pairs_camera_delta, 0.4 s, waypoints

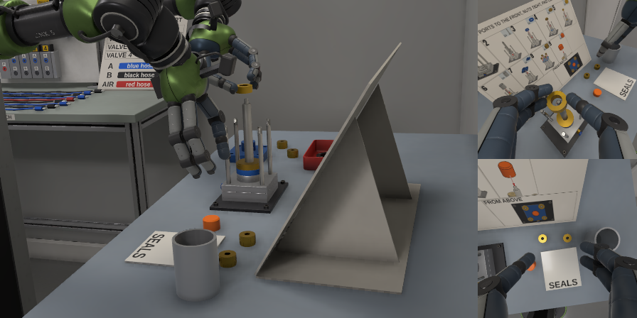R -37 -3 859, 34 93 14, -34 26 -91, 64, tips 0 -41 146, 12 40 147, -12 40 147. L 5 -136 1070, 48 72 -50, -88 38 -29, 22, tips 0 21 145, 12 -15 146, -12 -21 147. Base. Camera 387, -5 -96 -28

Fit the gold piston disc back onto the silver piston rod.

R: position x=-20 y=+71 z=-94 rotation rx=+7.8 ry=+1.8 rz=+18.4 grip=-1 thumb thumb_x=+0 thumb_y=+0 thumb_z=+0 index index_x=+0 index_y=+0 index_z=+0 middle middle_x=+0 middle_y=+0 middle_z=+0 | L: position x=-2 y=+1 z=-3 rotation rx=-0.3 ry=+0.9 rz=+0.2 grip=-14 thumb thumb_x=+0 thumb_y=-3 thumb_z=-1 index index_x=+0 index_y=+0 index_z=+0 middle middle_x=+0 middle_y=+5 middle_z=-2 | base forward=+0 left=+0 turn_left=+0.0
